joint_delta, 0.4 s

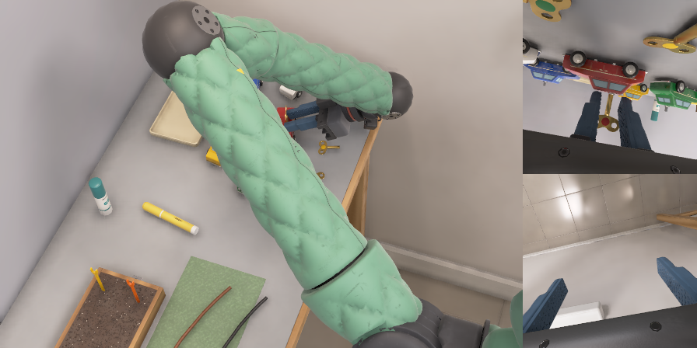R joints 89 17 -63 107 97 -115 91, 636 83 1049, 0 0 -100, 0 100 0, 110. L joints -35 130 10 125 74 -105 157, 556 590 873, -19 87 -45, -98 -21 0, 22. Torso joints 489. Camera -410 193 2146, 52 26 -81, 36 -93 -7

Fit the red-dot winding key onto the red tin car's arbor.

L499505508501509497502506
